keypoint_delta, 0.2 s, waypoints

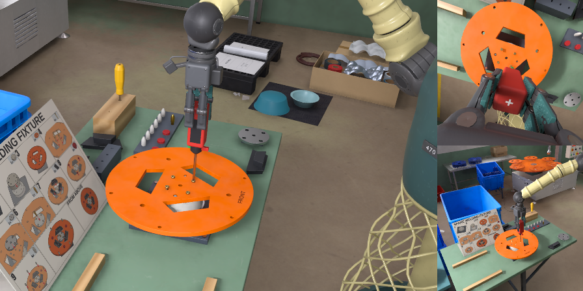R 6 634 1196, 2 100 -1, 20 1 98, 42. Base. Camera 911, 4 51 86, 100 -9 0

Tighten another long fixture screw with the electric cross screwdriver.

R499508501504500509502501488 B500500500
